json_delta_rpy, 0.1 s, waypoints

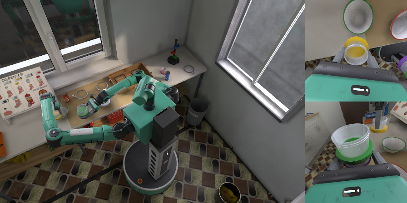R 472 339 168, 2 94 -34, 100 -2 0, 87. L 607 517 173, 0 0 -100, -54 -84 0, 65. Base. Camera -581 559 1618, 44 -41 -80, -64 -77 3

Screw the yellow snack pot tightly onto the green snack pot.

{"right": {"position": {"x": -0.2, "y": -0.9, "z": 0.3}, "rotation": {"roll": -0.6, "pitch": 0.1, "yaw": 0.0}, "grip": 0.73}, "left": {"position": {"x": 0.9, "y": 0.3, "z": 0.4}, "rotation": {"roll": 0.2, "pitch": -0.3, "yaw": -0.6}, "grip": 0.56}, "base": {"forward": -0.5, "left": -12.7, "turn_left": -2.4}}
